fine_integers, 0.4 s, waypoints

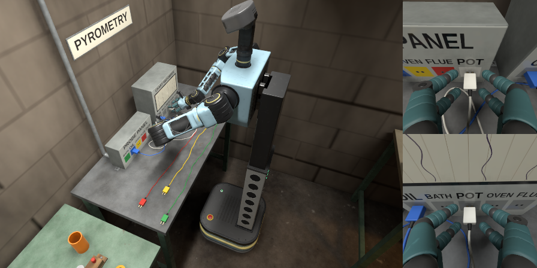R 526 -175 930, 81 -1 -58, -1 -100 0, 38, tips 19 -27 131, 19 27 131, -19 25 131, -19 -24 131. L 526 74 930, 82 0 -58, 0 -100 0, 39, tips 19 28 131, 19 -27 131, -19 -24 131, -19 24 131. Base. Camera -181 979 1988, 29 -65 -70, -92 -40 -1
52624,-17456,93032,27920,-138,14358,3827,1856,-2713,13097,1857,2734,13104,-1857,2452,13103,-1857,-2402,13104,52634,7375,93014,-27896,-8,-14415,3893,1853,2774,13082,1857,-2739,13113,-1857,-2416,13102,-1857,2383,13082,0,0,0

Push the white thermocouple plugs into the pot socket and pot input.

51993,-17510,92832,27861,-149,14422,3851,1858,-2764,13101,1857,2719,13099,-1857,2693,13099,-1857,-2699,13098,52003,7322,92814,-27821,-71,-14461,3951,1857,2779,13093,1857,-2755,13125,-1857,-2683,13097,-1857,2650,13077,51,0,-5
